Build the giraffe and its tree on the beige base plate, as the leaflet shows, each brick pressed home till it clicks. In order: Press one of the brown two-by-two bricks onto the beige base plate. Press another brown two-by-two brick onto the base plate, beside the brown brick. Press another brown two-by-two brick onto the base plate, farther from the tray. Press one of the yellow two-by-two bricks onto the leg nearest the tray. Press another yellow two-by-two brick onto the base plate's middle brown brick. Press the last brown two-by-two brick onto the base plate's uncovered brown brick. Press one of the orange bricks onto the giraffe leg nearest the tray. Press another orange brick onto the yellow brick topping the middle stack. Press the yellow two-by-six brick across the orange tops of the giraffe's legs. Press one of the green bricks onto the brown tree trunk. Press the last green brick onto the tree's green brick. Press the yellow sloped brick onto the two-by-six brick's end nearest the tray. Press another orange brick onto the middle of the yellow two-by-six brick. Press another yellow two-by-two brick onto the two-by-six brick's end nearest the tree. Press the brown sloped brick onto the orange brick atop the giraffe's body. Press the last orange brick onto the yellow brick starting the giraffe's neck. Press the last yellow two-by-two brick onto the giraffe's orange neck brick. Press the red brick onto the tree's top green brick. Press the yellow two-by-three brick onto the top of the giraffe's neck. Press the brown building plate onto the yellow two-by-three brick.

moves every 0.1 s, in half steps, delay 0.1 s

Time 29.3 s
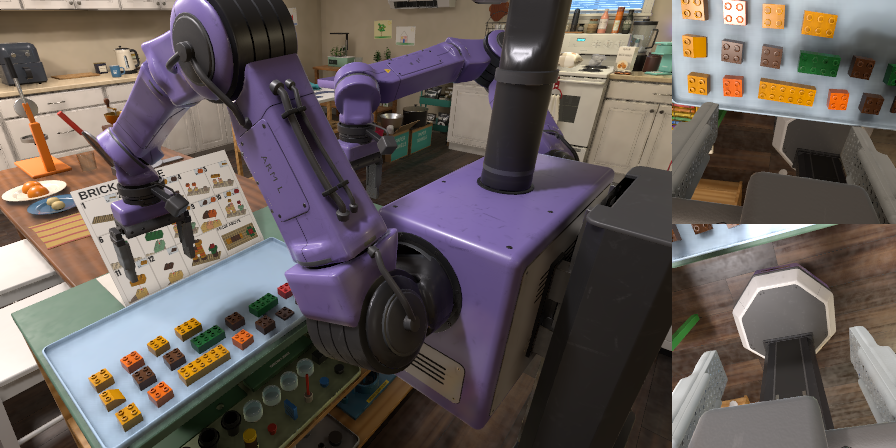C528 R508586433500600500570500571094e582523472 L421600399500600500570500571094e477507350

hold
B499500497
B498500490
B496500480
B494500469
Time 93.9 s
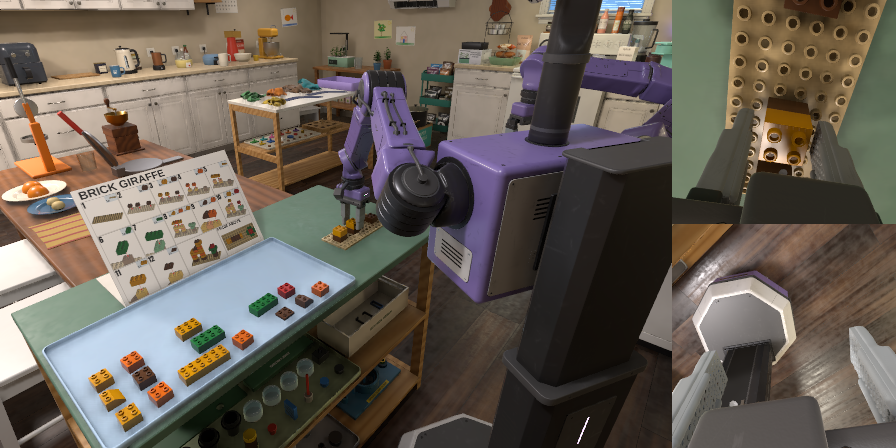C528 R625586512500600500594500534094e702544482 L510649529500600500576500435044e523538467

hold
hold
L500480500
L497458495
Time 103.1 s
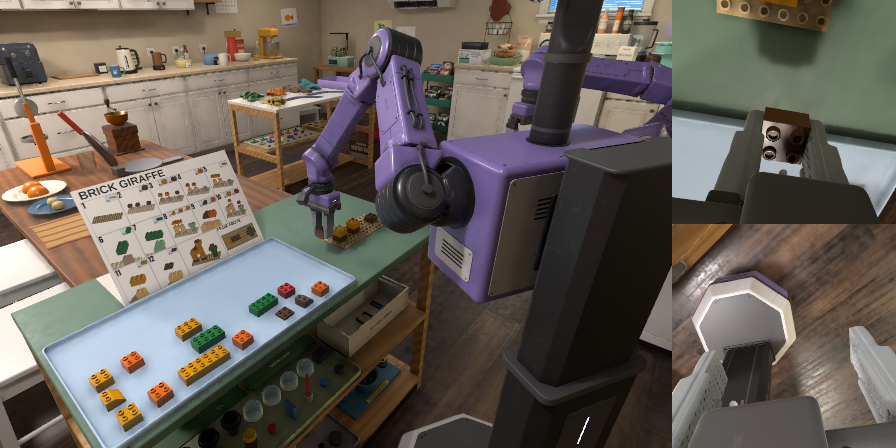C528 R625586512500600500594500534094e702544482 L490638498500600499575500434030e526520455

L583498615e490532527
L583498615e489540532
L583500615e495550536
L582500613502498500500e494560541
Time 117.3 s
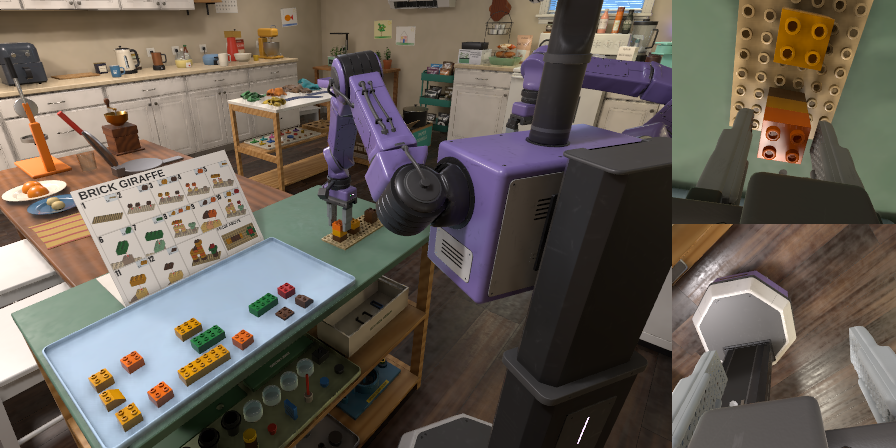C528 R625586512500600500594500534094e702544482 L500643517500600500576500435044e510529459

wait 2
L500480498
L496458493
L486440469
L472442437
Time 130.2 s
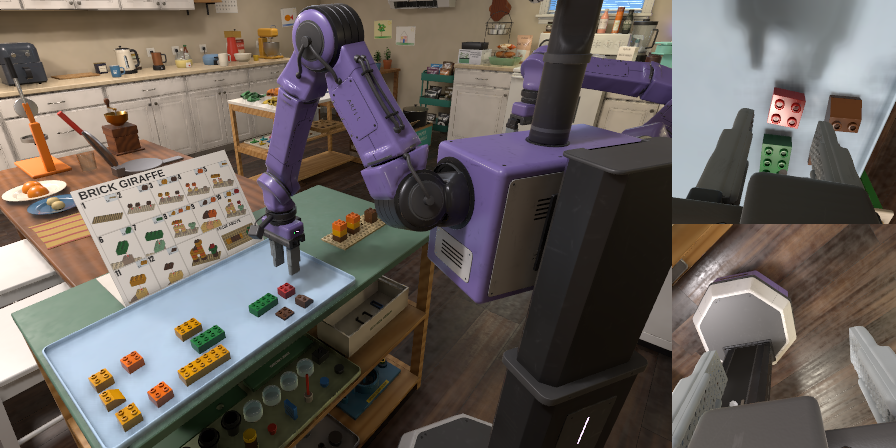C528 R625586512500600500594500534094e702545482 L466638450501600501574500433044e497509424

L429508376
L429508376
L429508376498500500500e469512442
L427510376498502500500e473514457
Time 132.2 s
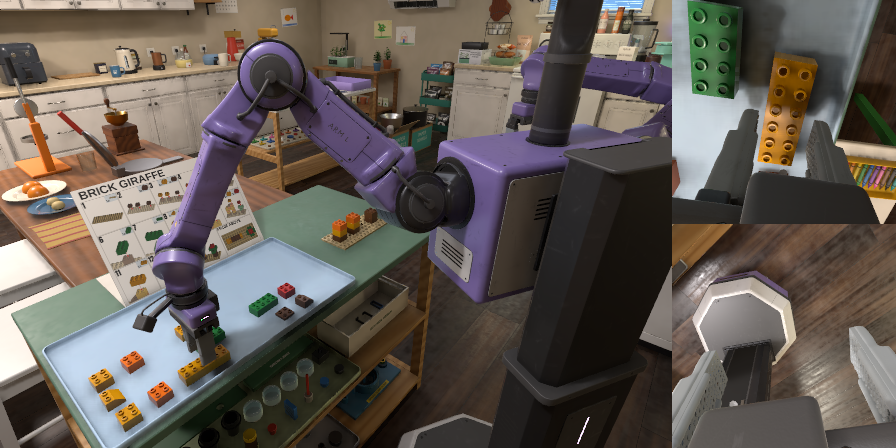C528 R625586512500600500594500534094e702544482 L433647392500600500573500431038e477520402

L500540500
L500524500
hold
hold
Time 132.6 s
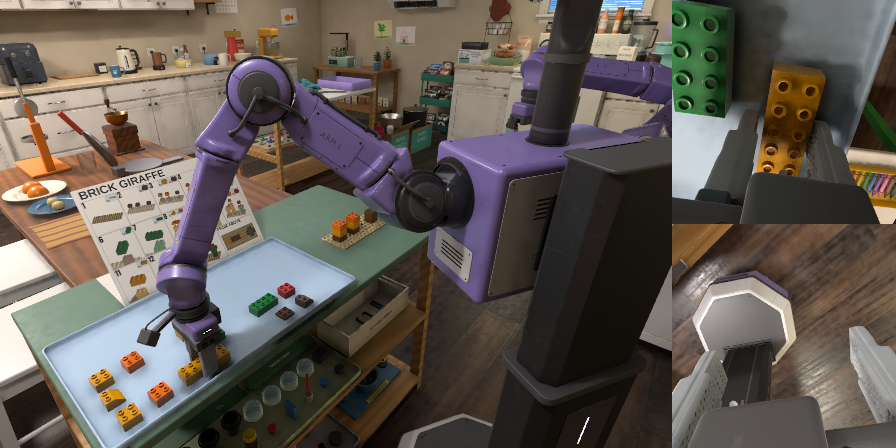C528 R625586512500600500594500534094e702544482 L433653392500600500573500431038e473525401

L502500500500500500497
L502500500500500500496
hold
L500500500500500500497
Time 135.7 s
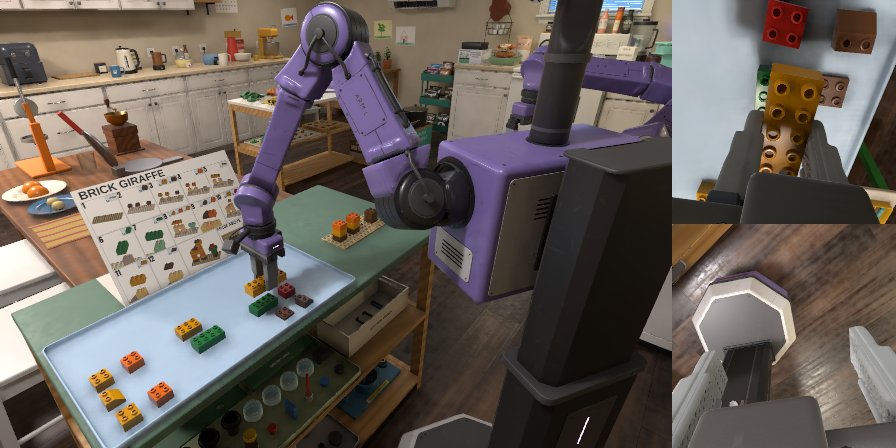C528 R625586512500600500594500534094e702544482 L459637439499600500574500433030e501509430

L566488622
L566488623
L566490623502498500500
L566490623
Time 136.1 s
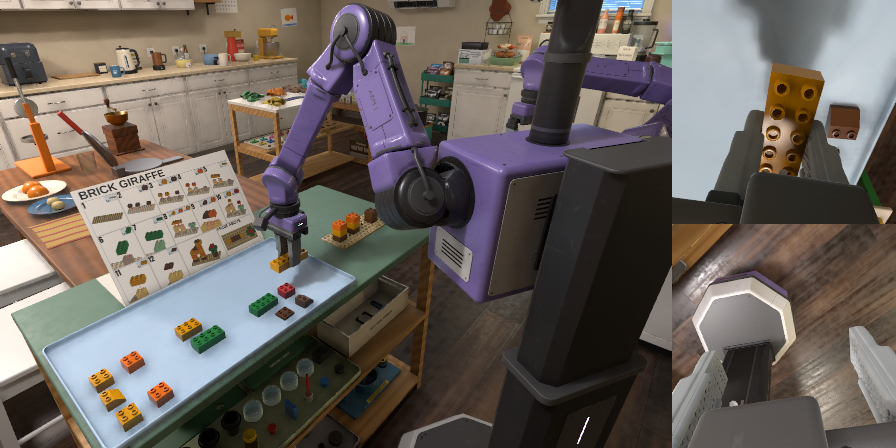C528 R625586512500600500594500534094e702544482 L471635460500600499575500433030e513510440

L566490623e565522545
L566488623e560524541
L566488623e544524534
L566488623e523520525
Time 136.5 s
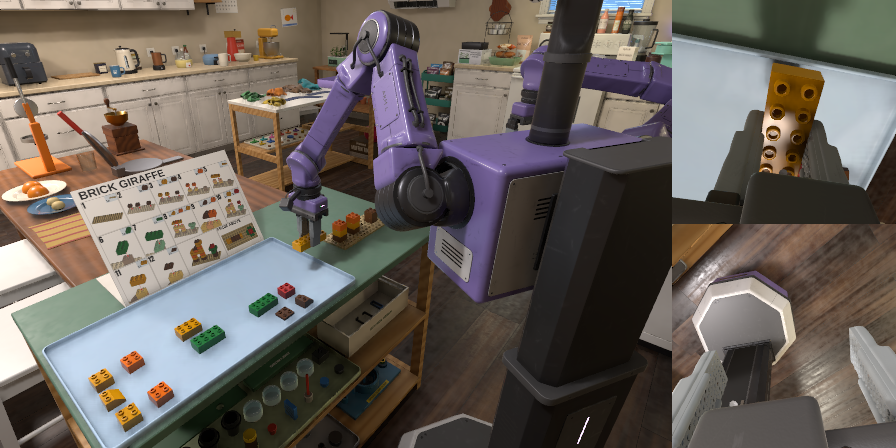C528 R625586512500600500594500534094e702544482 L482633480499600499575500434030e524513448

L566488623501498498500e503520522
L566488623e489522523
L566488622502498500500e488528528
L563490618e487532530
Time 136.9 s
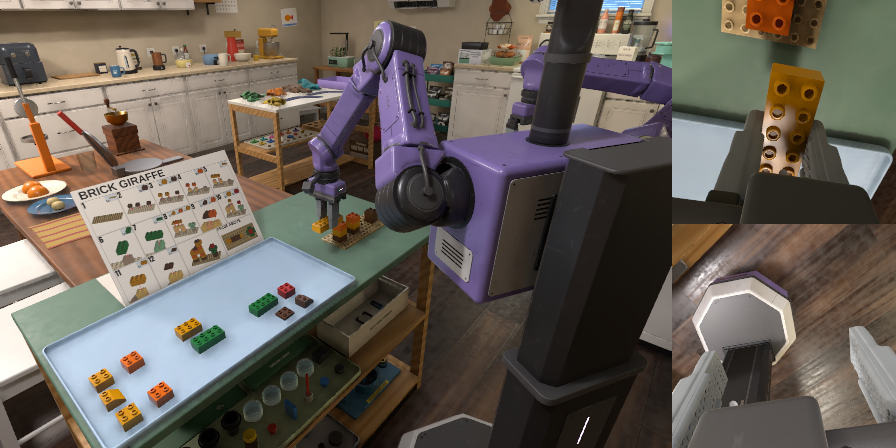C528 R625586512500600500594500534094e702544482 L493631501500600499575499434030e527517452

L558496607e494538534
L543506582502498500500e491536531
L528514553e487530524
L513514526e486518512
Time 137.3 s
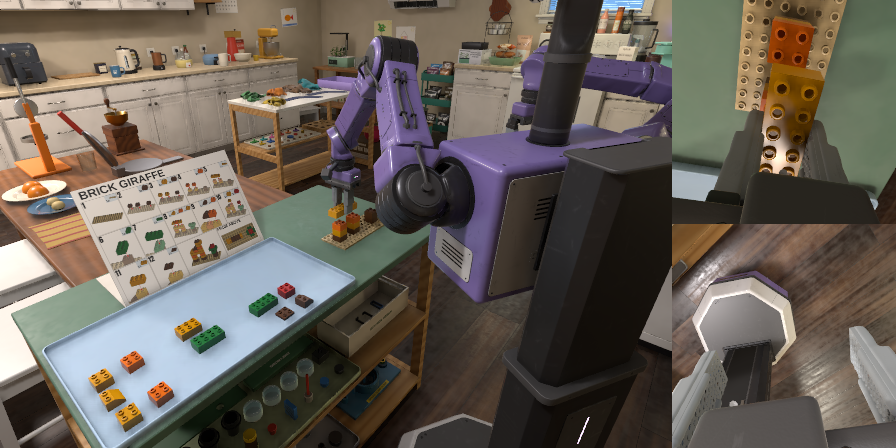C528 R625586512500600500594500534094e702544482 L503630520500600499576500435030e526523458

Le491508504
hold
hold
hold
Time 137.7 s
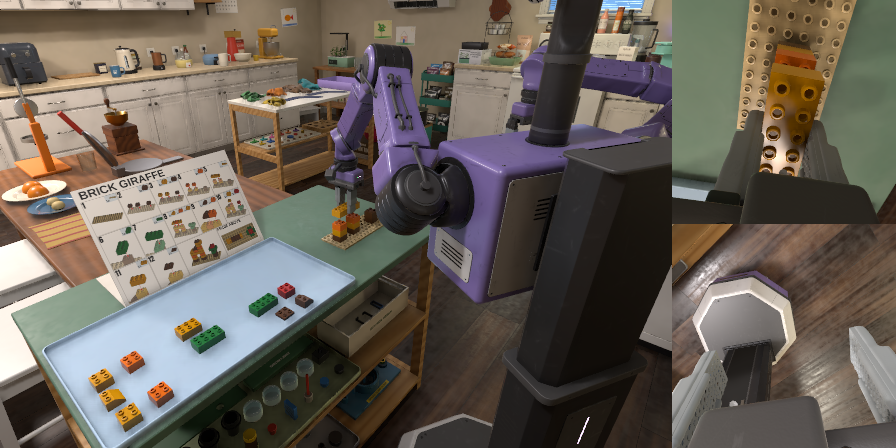C528 R625586512500600500594500534094e702545482 L505632523500600500576500435030e524526459

hold
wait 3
L502512500
L500522500
L500528500
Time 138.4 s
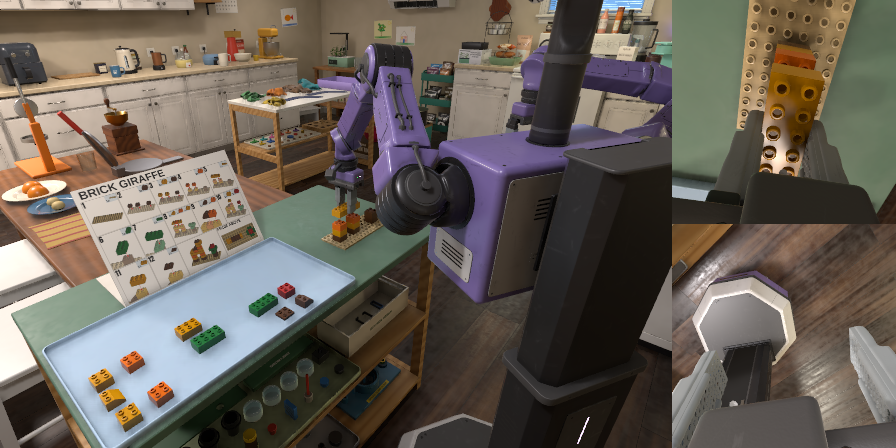C528 R625586512500600500594500534094e702545482 L505632523500600500576500435030e524526460

L500524500
L500516500
L500512500
L500510500
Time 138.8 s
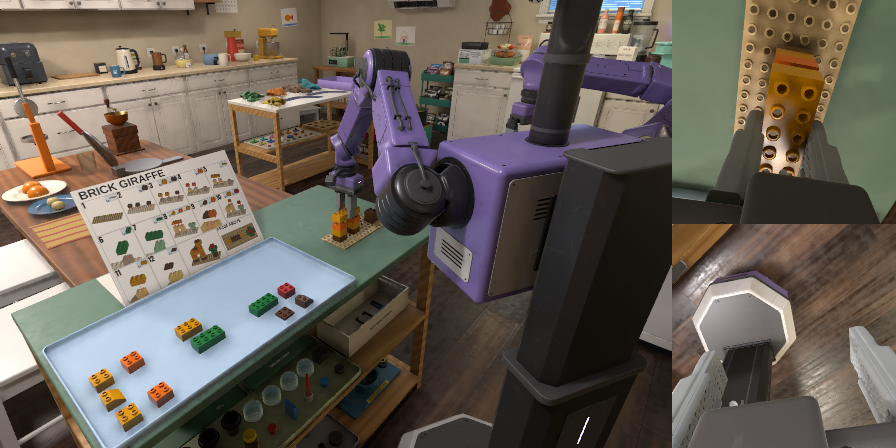C528 R625586512500600500594500534094e702545482 L505637523500600500576500435030e524528461

L500510500
L500510500
L500514500
L500522498
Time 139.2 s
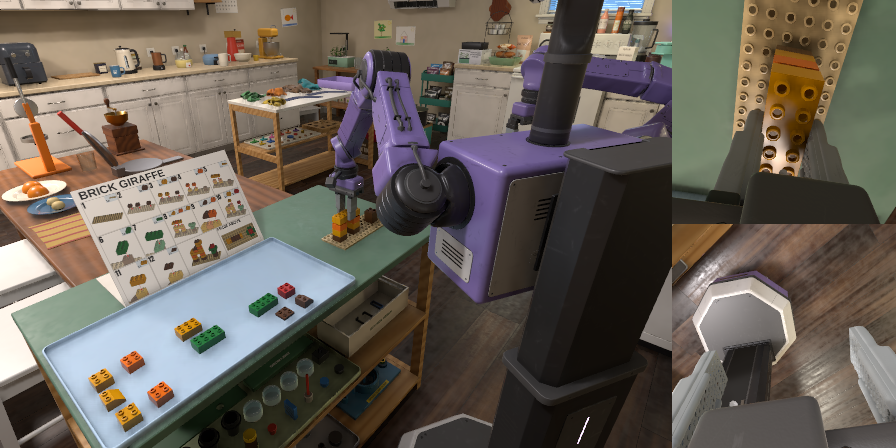C528 R625586512500600500594500534094e702544482 L505638523500600500576500435030e523529462

L500528498498500499500
L500528498
L500528498
hold
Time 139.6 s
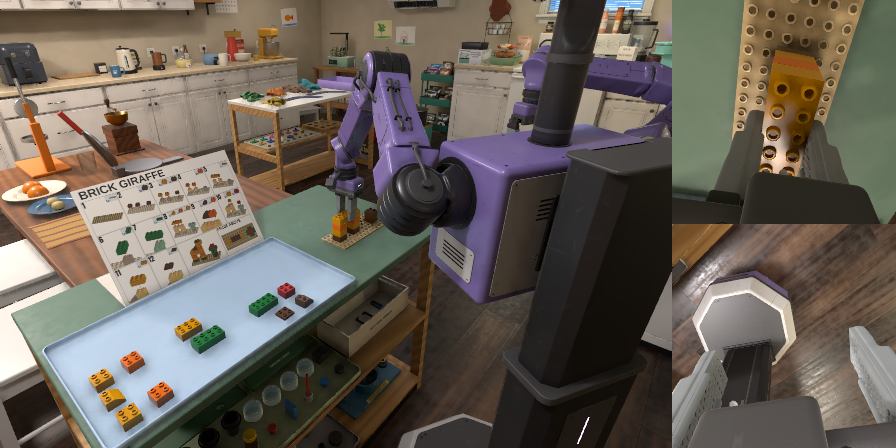C528 R625586512500600501594500534094e702545482 L505639523500600500576500435030e523529462

hold
L500512498
L500502500500500500514
L500500500
L500498500
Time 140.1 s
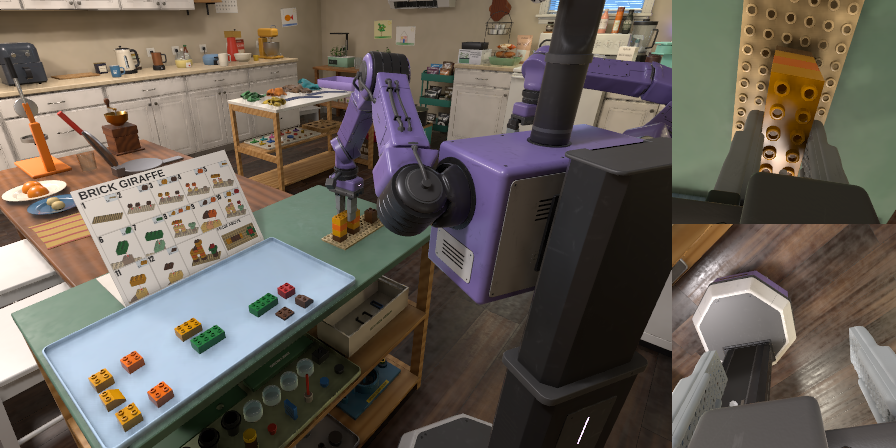C528 R625586512500600500594500534094e702545482 L505639523500600500576500435039e523529462

hold
hold
hold
hold
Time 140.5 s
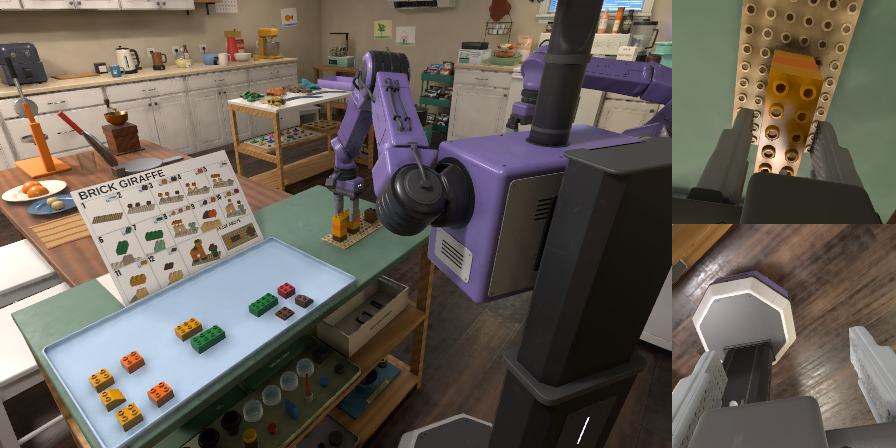C528 R625586512500600500594500534094e702545482 L505639523500600500576500435044e523529462

hold
hold
L500480498
L497462495
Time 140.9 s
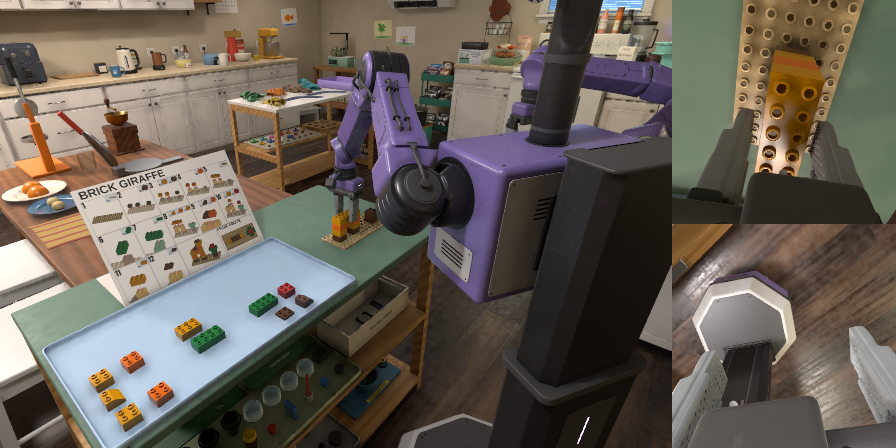C528 R625586512500600500594500534094e702545482 L505639523500600500576500435044e523529462

L485442475
L471440450
L453456421
L440482402
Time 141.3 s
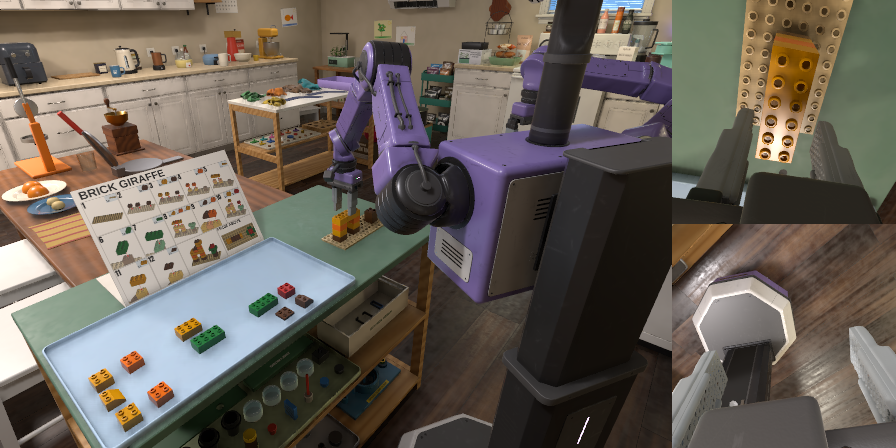C528 R625586512500600500594500534094e702545482 L503631520500600500576500435044e523523457

L435504389
L432514385e465466453
L434518387498498500500
L434520387
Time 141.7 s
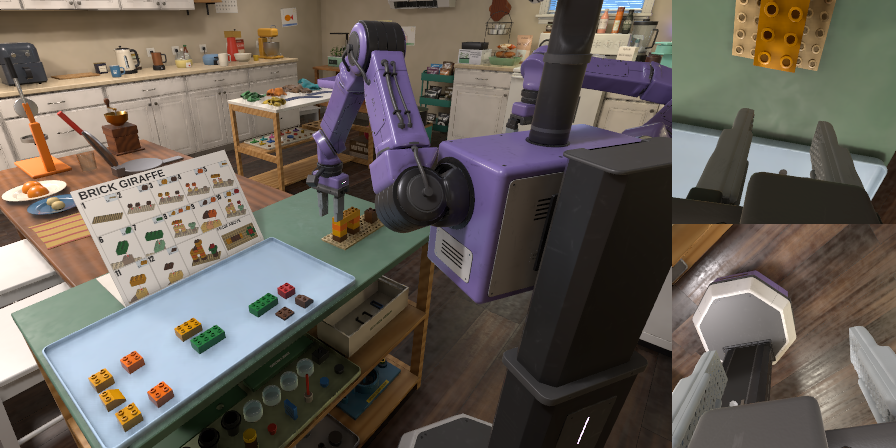C528 R625586512500600500594500534094e702545482 L493629502500600501576500435044e517515448

L436522386
L435522389
L435522389
L435522389500498500500
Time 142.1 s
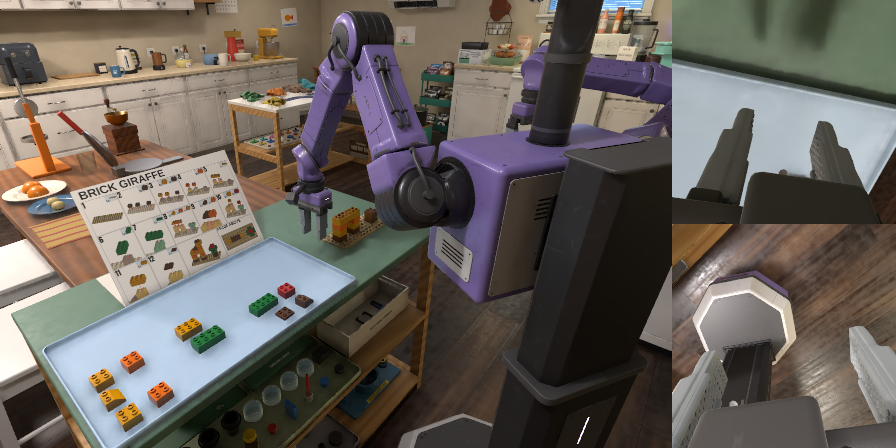C528 R625586512500600500594500534094e702545482 L481633483500600500577500436044e510511440

L434522387
L434524387
L435522389
L435522389
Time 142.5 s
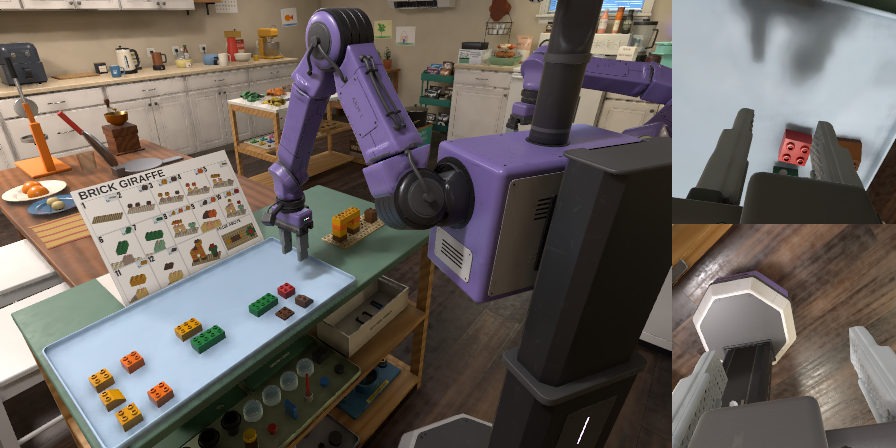C528 R625586512500600500594500534094e702545482 L470637464500600501577500436044e500510431

L436522393498498500500
L440520400
L450516418
L464512439
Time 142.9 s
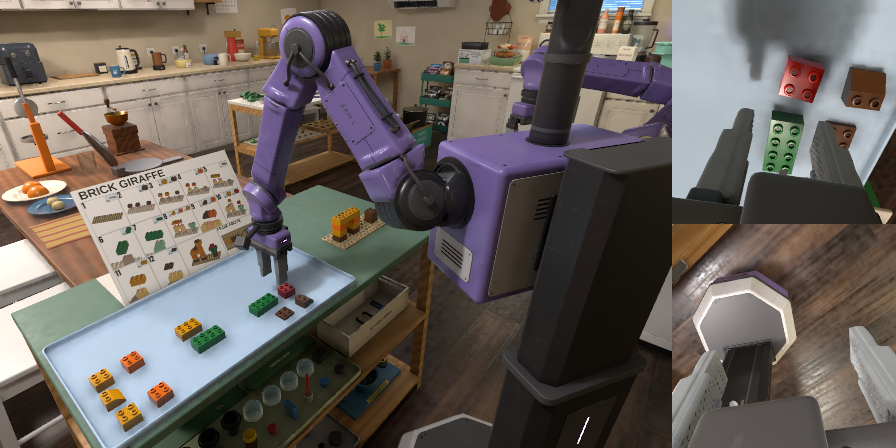C528 R625586512500600500594500534094e702545482 L459640445501600501578500437044e491512421

L479506466
L490502486499500502500
hold
L500500500
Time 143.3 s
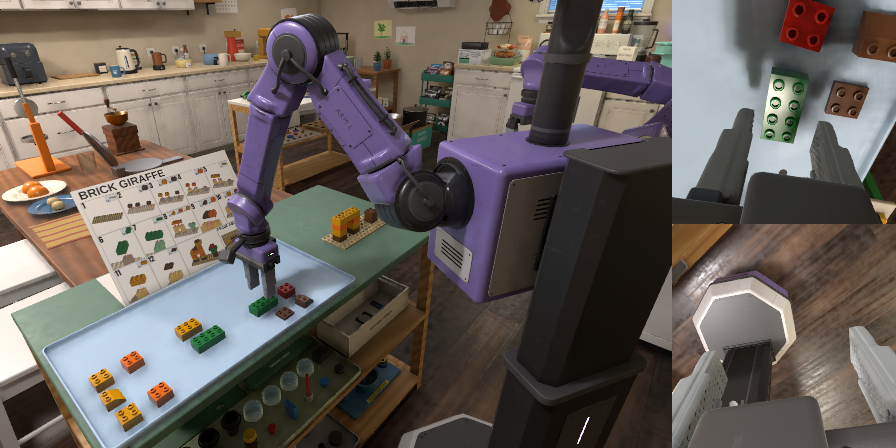C528 R625586512500600500594500534094e702544482 L455642437501600500578500437044e487513416

hold
L500502500500500500497
L500512500500500500496
L500526500
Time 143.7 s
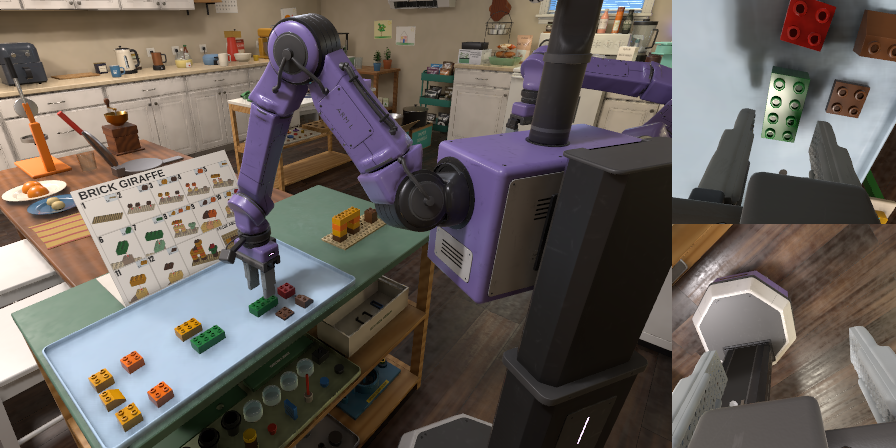C528 R625586512500600500594500534094e702544482 L455642437500600500578500437041e488513417

L500542500500500500497
L498552500
L500550500
L502542500
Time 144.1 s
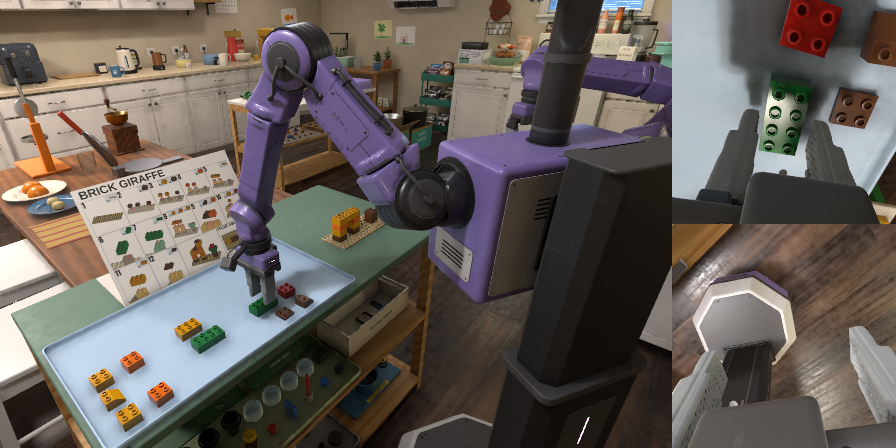C528 R625586512500600500594500534094e702544482 L455648437500600500578500437037e484516419

L502524500
L500510500
hold
L500500500500500500497
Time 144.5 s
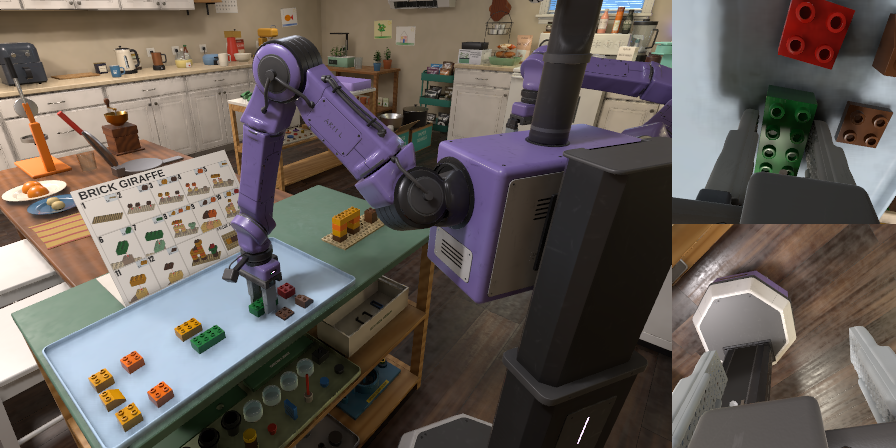C528 R625586512500600500594500534094e702544482 L455654437500600500578500437037e480520421

L500500500500500500496
hold
L500500500500500500497
hold
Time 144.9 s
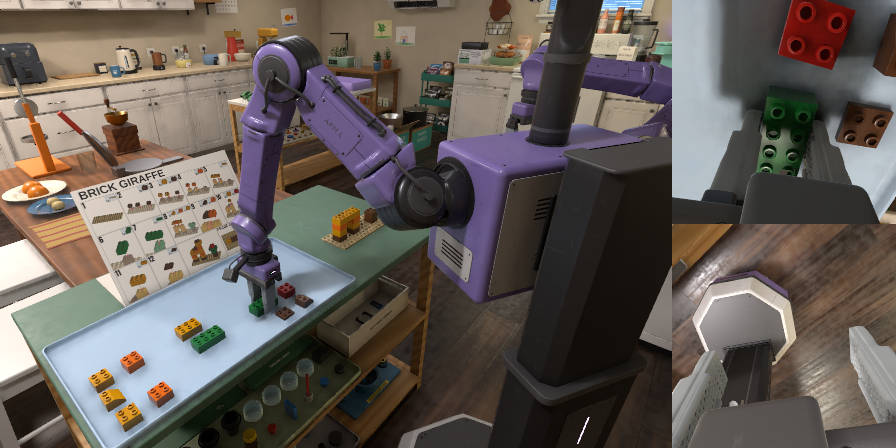C528 R625586512500600500594500534094e702544482 L455654437500600500578500437033e480520421

L500500500500500500497
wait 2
L500498500500500500496
L500498500500500500508
hold
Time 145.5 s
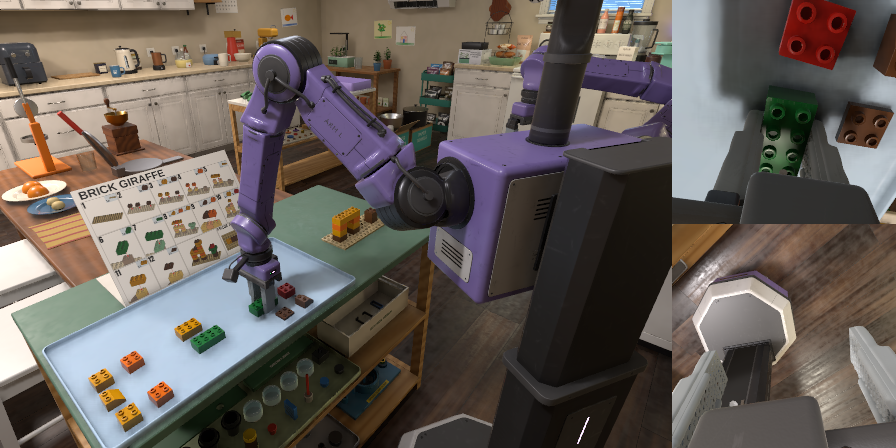C528 R625586512500600500594500534094e702544482 L455654437500600500578500437031e480520421

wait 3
L500480500500500500490
L503458503500498500500e530470495
L513432519500490500500
L527420541500480500500
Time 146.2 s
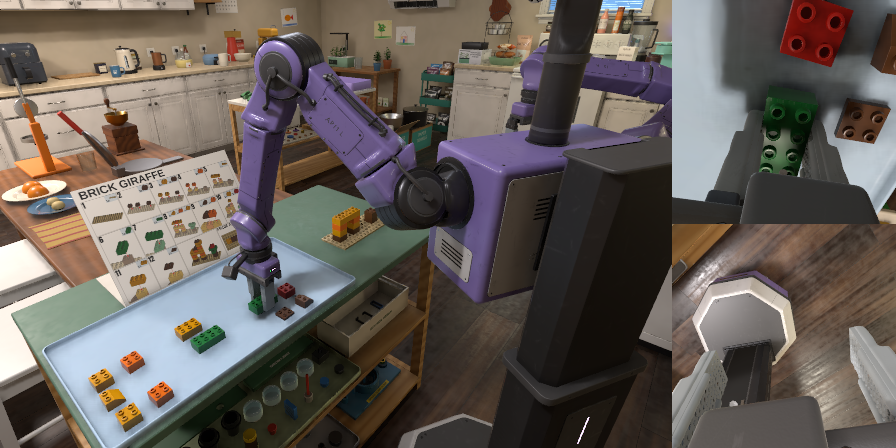C528 R625586512500600500594500534094e702544482 L455651437500600500578500437030e482518420

L547430573500470500500
L561450594500462500500
L571468610500456498500
L574476613500454498500
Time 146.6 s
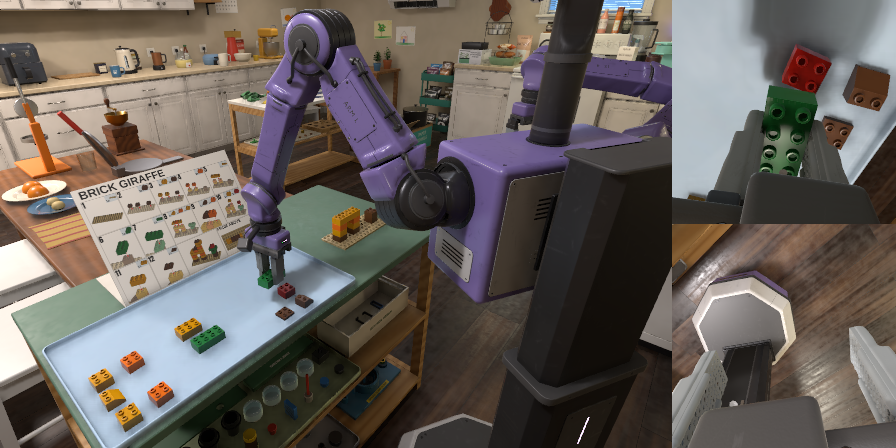C528 R625586512500600500594500534094e702544482 L461639447499600500586501450030e495510425

L574476613501454498500
L574476613502456500500
L574476613502456500500
L575476615502454500500
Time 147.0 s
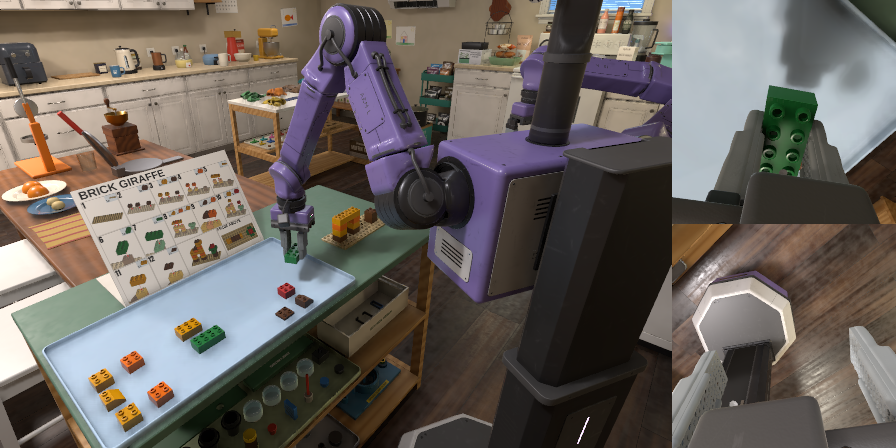C528 R625586512500600500594500534094e702544482 L474634466499600500597500475030e508509436

L575476615501454498500e583516551
L575476615501454498500e580522548
L575478615501456498500e566524541
L575482615502454500500e539524533
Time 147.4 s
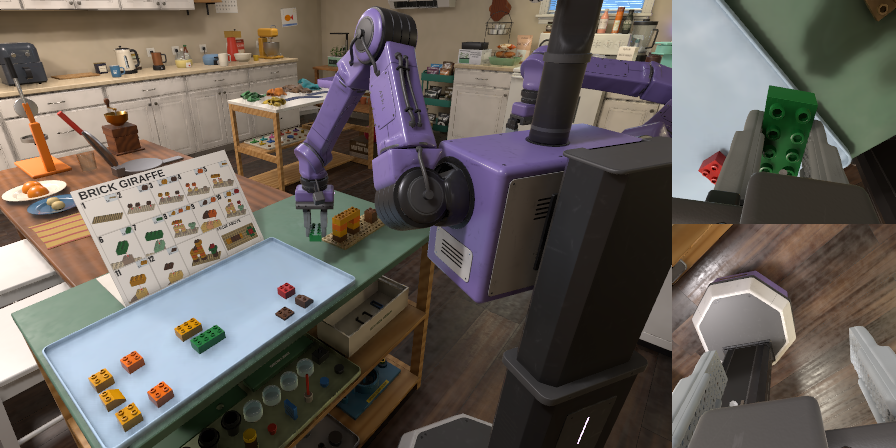C528 R625586512500600500594500534094e702544482 L486630486500600500600500501030e523512445

L575488617502454500500e514526531
L575494615500454500500e500530533
L575498617500456500500e493536539
L575500615502456500500e492542541
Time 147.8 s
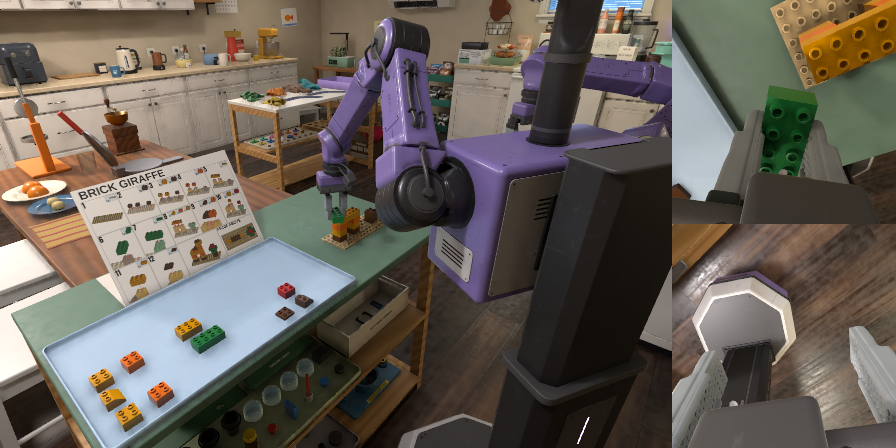C528 R625586512500600500594500534094e702544482 L499628505500600500596501528030e528516451

L575500617502456500500e490548544
L575500615502454500500e489556546
L573500616502454500500e488566550
L572506614502454500500e487578553
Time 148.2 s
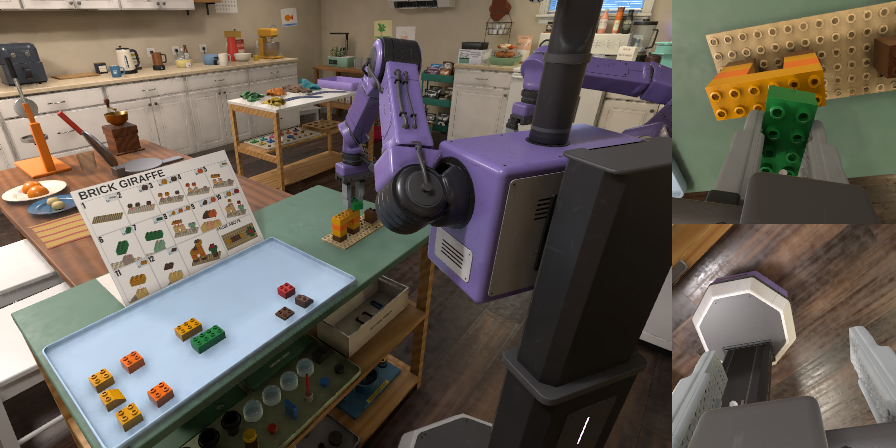C528 R625586512500600500594500534094e702544482 L512628525500600499585501552030e527524459

L565522603502458500500e493590553
L555542587502462500500e494600551
L536552559502474500500e497586538
L519548534
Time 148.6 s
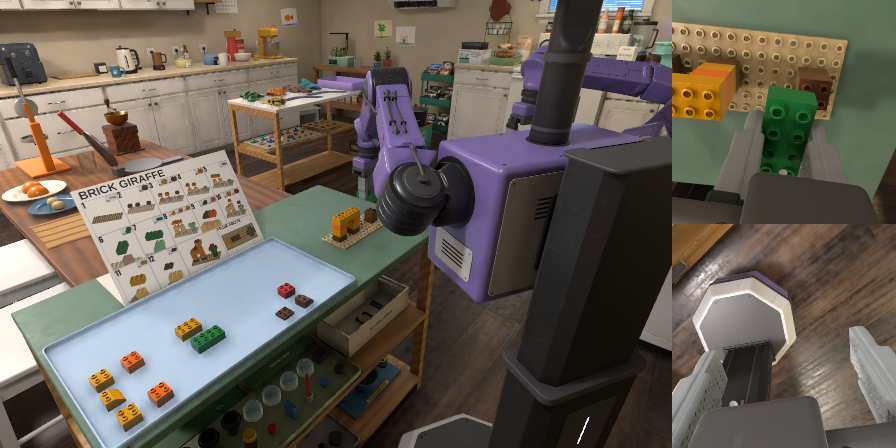C528 R625586512500600500594500534094e702544482 L524630543500600499569501572030e526539468

L505532513
hold
L500504500
hold
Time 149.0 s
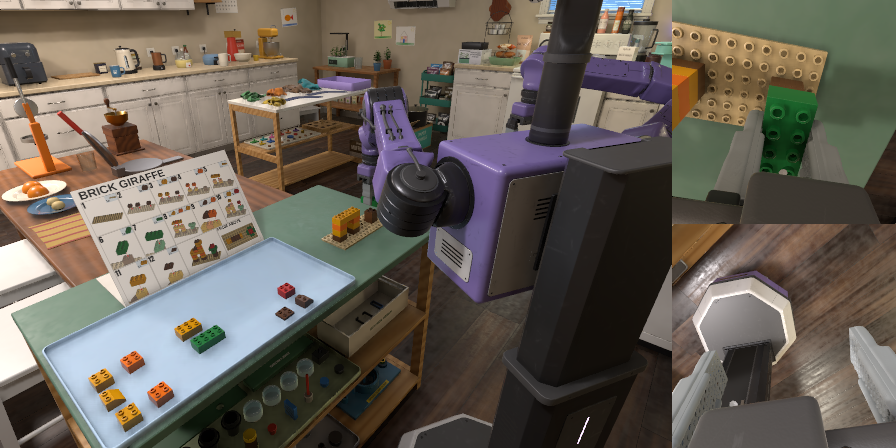C528 R625586512500600500594500534094e702544482 L526637547500600500565500576030e526547471

hold
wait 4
L500510500
L500522498
L500528498
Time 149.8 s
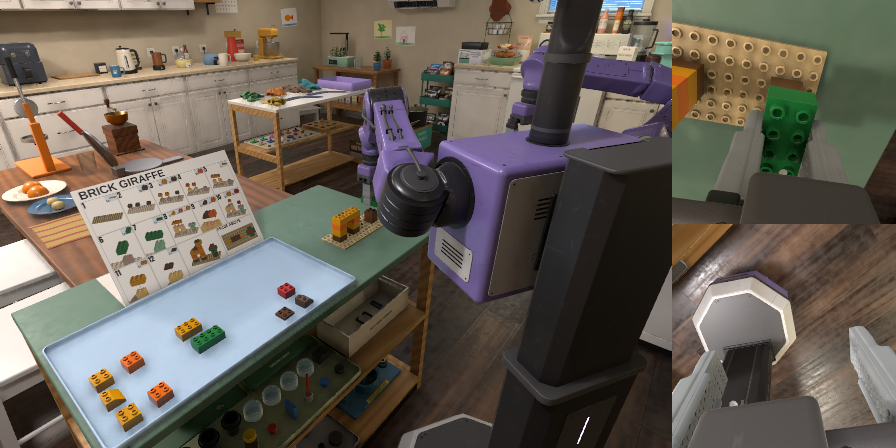C528 R625586512500600500594500534094e702544482 L526637547500600500565500576030e526547471

L500524500
L500518500
L500512500
L498510499
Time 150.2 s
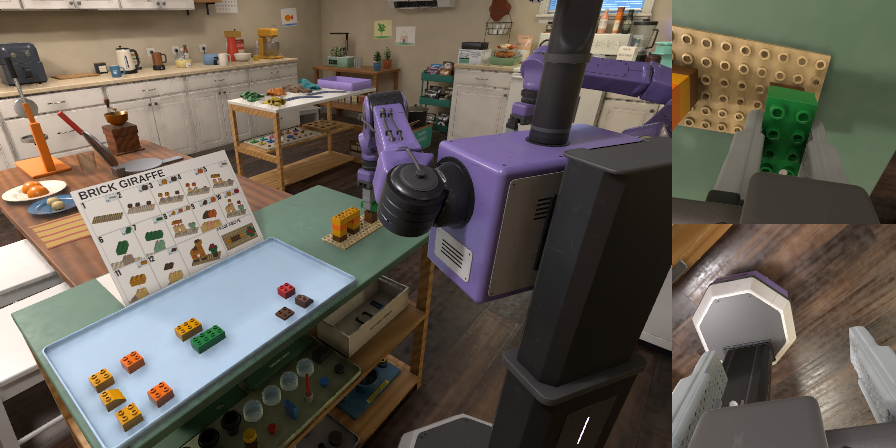C528 R625586512500600500594500534094e702544482 L526642547500600500565500576030e526550472

L500510500
L500512500
L500514500
L500520500
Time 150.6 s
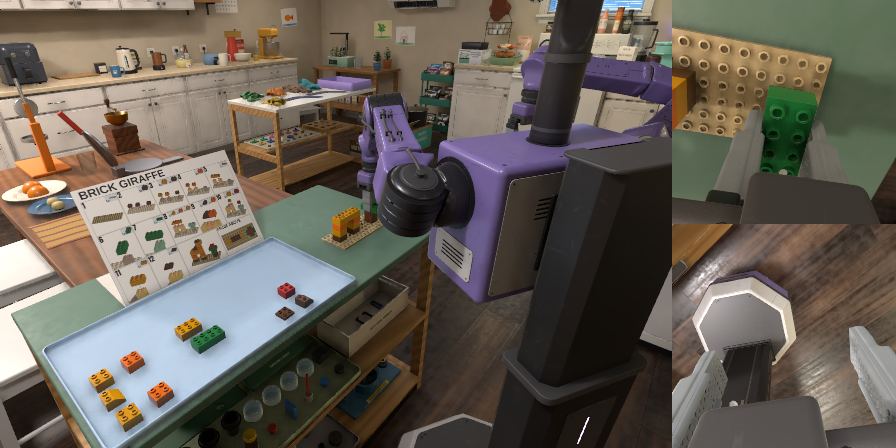C528 R625586512500600500594500534094e702544482 L526643547500600500565500576030e526551472

L500524500498500499500
hold
hold
hold
